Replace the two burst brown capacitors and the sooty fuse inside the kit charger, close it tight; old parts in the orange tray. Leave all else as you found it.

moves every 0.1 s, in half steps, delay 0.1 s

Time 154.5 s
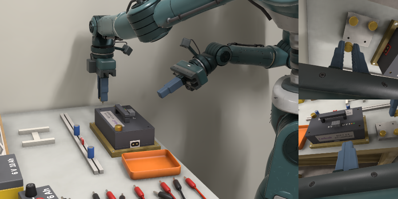C518 R510587542423547457451500587000e618566603 L467598561500600500538500408016e501529496

L504522501
L506528502
L503526503
L502516501
L500506500
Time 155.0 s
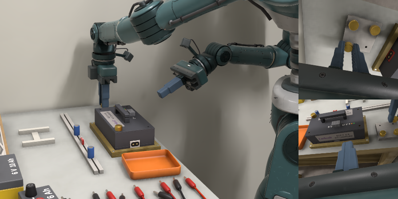C518 R510587542423547457451500587000e618566603 L468604562500600500538500408016e503531498

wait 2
L500502500
L500506500
L500510500
L500510500
L500510500
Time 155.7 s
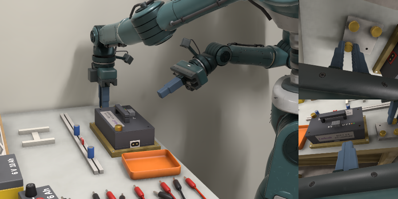C518 R510587542423547457451500587000e618566603 L468606562500600500538500408016e504531499

L500510500
L500508500
L500500500
hold
hold
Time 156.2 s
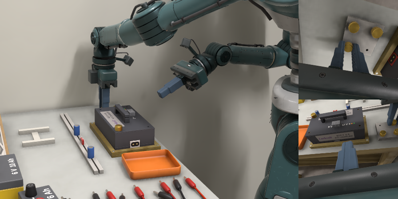C518 R510587542423547457451500587000e618566603 L468606562500600500538500408016e504532499

hold
hold
hold
L500500500500500500510
hold
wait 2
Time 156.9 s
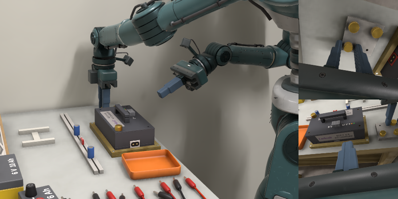C518 R510587542423547457451500587000e618566603 L468606562500600500538500408026e504532499

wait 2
L500486500
L500470500
L499448502
L500432500500508500500
L500424497500546500500
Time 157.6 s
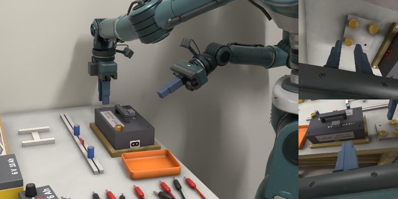C518 R510587542423547457451500587000e618566603 L468596562500600500536500407026e501528495

L501430496499588502500
L502446491499610502500
L504464483497612500500
L508482465498612499500
L511492449500612500500
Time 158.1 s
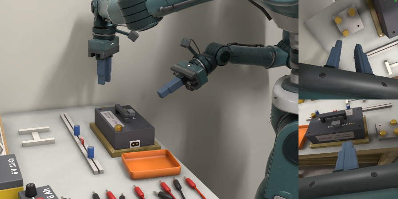C518 R510587542423547457451500587000e618566603 L469583558500600500448500414026e495522488

L517498428500614500500
L521498416500614500500
L524500407499614502500
L522502406499614502500
L521502407498612499500
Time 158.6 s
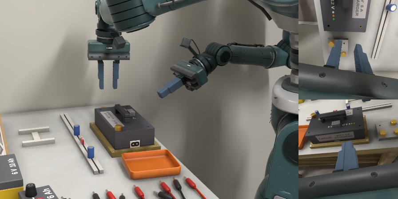C518 R510587542423547457451500587000e617566603 L474583536499600500400499502026e492519464

L521500407498612499500
L522500406500614500500
L522500406499614502500
L521500407499614502500
L521500410497614500500
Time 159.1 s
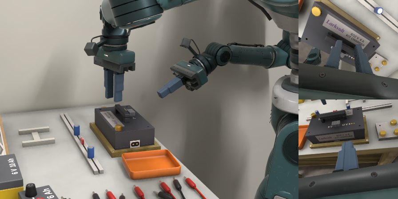C518 R510587542423547457451500587000e617566603 L480583511499600501450499587026e496514439

L519504422497612500500
L515508436498612499500
L512516455498614499500
L507526470499616502500
L503532484499614502500
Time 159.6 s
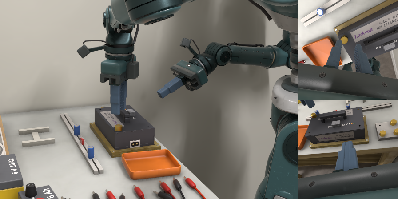C518 R510587542423547457451500587000e618566603 L484586496500600500549500587026e502510426

L501530493500606500500
L501518498500566500500
L500506500500526500500
hold
hold
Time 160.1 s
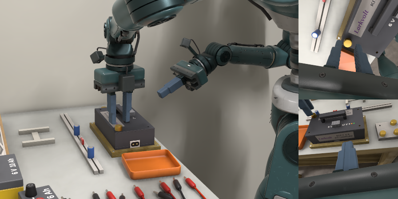C518 R510587542423547457451500587000e618566603 L484591495500600500585500552026e502511427

hold
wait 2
L500508500499510502500
L500516500499522502500
L500520500500528500500
L498518499500526500500
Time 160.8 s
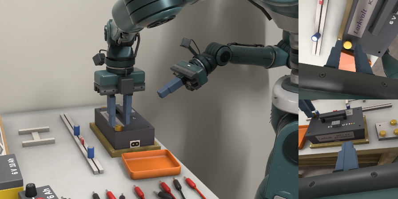C518 R510587542423547457451500587000e618566603 L484593495500600500591500541026e501511427

L500510497500518500500
hold
L500500500
L499500502500500500483
hold
